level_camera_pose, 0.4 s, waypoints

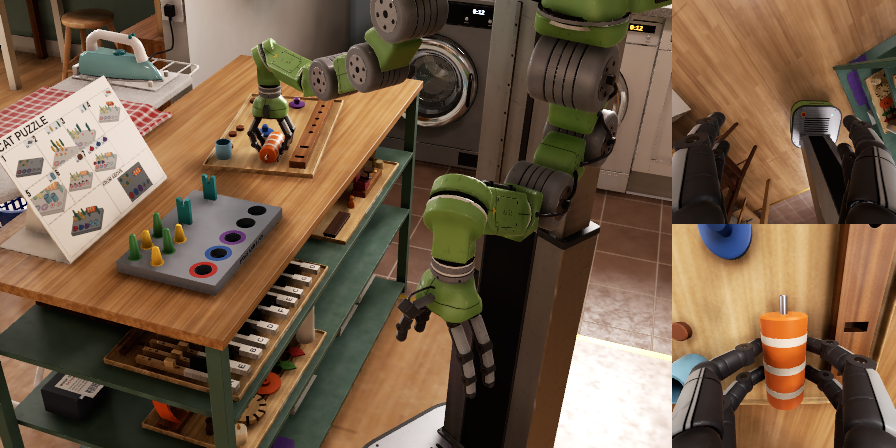R -168 977 1977, 0 100 0, 99 0 -17, 40, tips 18 -27 146, 18 29 146, -18 29 146, -18 -28 146. L 163 789 908, 0 100 0, -59 0 81, 126, tips 18 74 147, 18 -74 147, -18 -74 147, -18 74 147. Base. Camera 1016, 0 53 85, 100 -1 0
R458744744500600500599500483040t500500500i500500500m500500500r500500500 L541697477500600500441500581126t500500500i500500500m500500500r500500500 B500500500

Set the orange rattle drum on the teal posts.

R458738744500600500599500483026t500533485i500454476m500454477r500545476
